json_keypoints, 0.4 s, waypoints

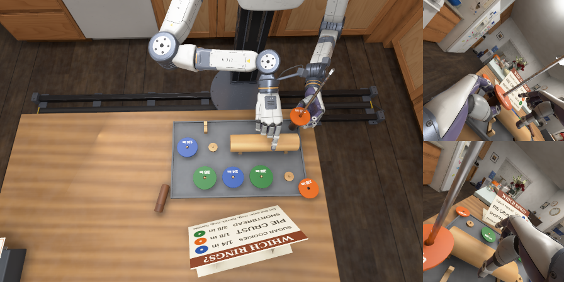R 609 -46 105, 35 3 -94, 94 -2 35, 71, tips 15 -13 123, 15 104 124, 6 44 74, -10 40 66, -22 39 59. L 543 63 77, 56 -83 1, -83 -56 0, 21, tips 15 -32 124, 23 -68 125, 8 -68 125, -10 -43 56, -22 -42 50. Base. Camera 920 -243 880, -35 1 -94, 3 100 0
{"right": {"points": [566.8, -49.0, 216.8, 566.5, -44.7, 88.4, 651.9, -46.7, 120.6], "thumb": [15.0, -12.6, 122.7], "index": [14.9, 104.0, 124.2], "middle": [6.0, 43.5, 73.7], "ring": [-9.9, 40.3, 66.1], "little": [-21.8, 38.6, 59.1]}, "left": {"points": [476.4, 162.1, 75.7, 526.5, 51.2, 76.6, 560.3, 73.9, 76.6], "thumb": [15.0, -32.0, 124.5], "index": [23.3, -67.7, 125.3], "middle": [7.5, -67.8, 125.2], "ring": [-10.3, -42.8, 55.5], "little": [-21.9, -41.8, 50.5]}, "base": [0.0, 0.0, 0.000]}

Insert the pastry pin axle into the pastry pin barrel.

{"right": {"points": [568.0, -48.8, 214.0, 570.3, -48.2, 85.8, 654.6, -49.7, 119.4], "thumb": [15.1, -12.5, 123.6], "index": [14.9, 104.7, 123.9], "middle": [6.0, 43.2, 73.3], "ring": [-10.0, 40.3, 65.4], "little": [-21.5, 38.6, 59.1]}, "left": {"points": [476.9, 162.3, 72.5, 533.3, 55.6, 72.5, 554.7, 70.0, 72.4], "thumb": [16.6, -68.6, 107.0], "index": [20.8, -47.0, 117.8], "middle": [5.1, -48.0, 116.6], "ring": [-10.7, -42.4, 56.0], "little": [-21.4, -41.8, 50.5]}, "base": [0.0, 0.2, 0.000]}
